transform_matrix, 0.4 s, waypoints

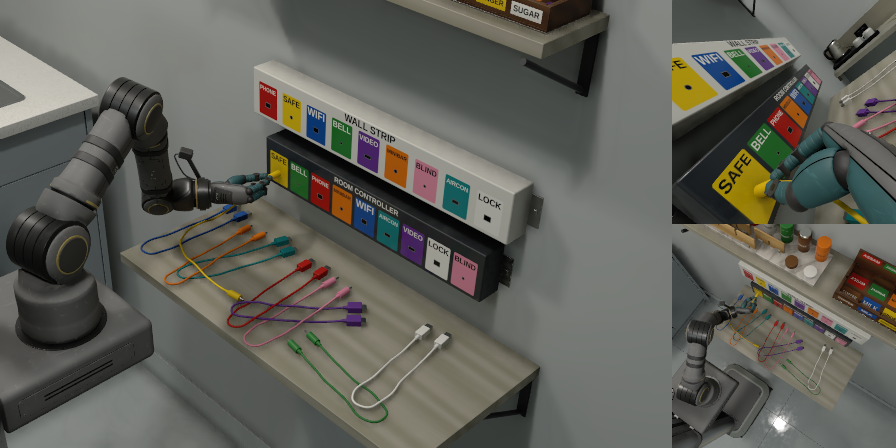R 565 60 139, 100 -1 2, -1 -100 -4, 0, tips 13 32 104, 14 44 105, 6 37 54. Base. Camera -531 -1205 1139, 60 58 -55, 71 -70 3
matrix: -0.024 -0.007 1.000 0.565 -0.036 -0.999 -0.008 0.060 0.999 -0.036 0.024 0.139; gripper: 0.000; thumb: 0.013 0.032 0.104; index: 0.014 0.044 0.105; middle: 0.006 0.037 0.054
base: 0.000 0.000 0.000

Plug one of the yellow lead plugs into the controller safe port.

matrix: -0.017 -0.007 1.000 0.562 -0.031 -0.999 -0.007 0.060 0.999 -0.031 0.017 0.138; thumb: 0.013 0.033 0.103; index: 0.014 0.044 0.104; middle: 0.006 0.038 0.056
